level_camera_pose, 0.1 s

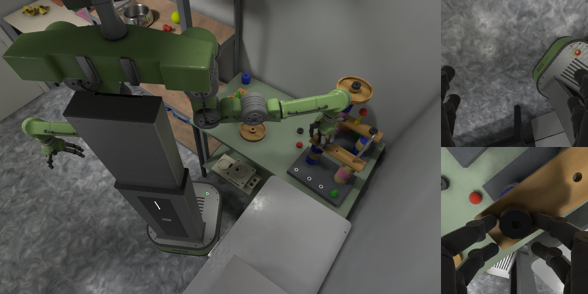R 402 982 662, 0 100 0, 23 0 -97, 38, tips 18 -27 147, 18 27 147, -18 27 146, -18 -27 146. L -791 1100 657, 0 100 0, 91 0 40, 126, tips 18 74 147, 18 -74 147, -18 -74 147, -18 74 147. Base. Camera 1942, -3 84 54, 100 3 0
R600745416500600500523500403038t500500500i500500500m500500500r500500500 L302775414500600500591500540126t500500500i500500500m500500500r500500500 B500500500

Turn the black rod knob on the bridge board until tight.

R600745417500600500502500400016t500512500i500488500m500490500r500512500
